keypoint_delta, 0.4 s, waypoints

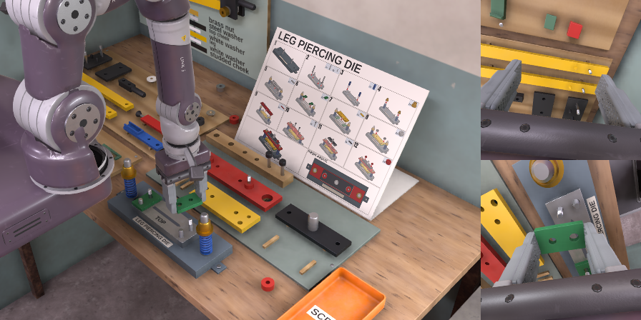R -113 834 954, 0 100 0, -85 0 -53, 56. L -519 771 1508, 0 100 0, -71 0 71, 94. Base. Camera 934, 0 61 79, 100 0 0

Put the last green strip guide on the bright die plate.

R501512478482500506517499494 L500500500500501500500501500 B500500500
